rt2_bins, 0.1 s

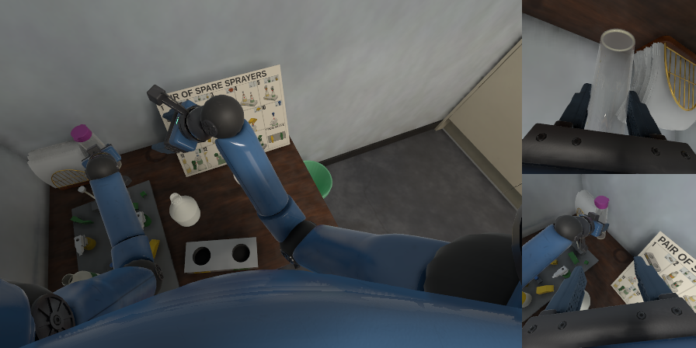R 481 184 354, 39 68 -62, 92 -31 24, 70. L 612 488 112, 67 46 -58, -57 82 0, 51. Base. Camera 95 -6 830, 47 -5 -88, -10 -100 0

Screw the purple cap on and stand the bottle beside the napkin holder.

0 128 128 128 128 128 128 64 128 128 125 128 128 128 140 128 128 128
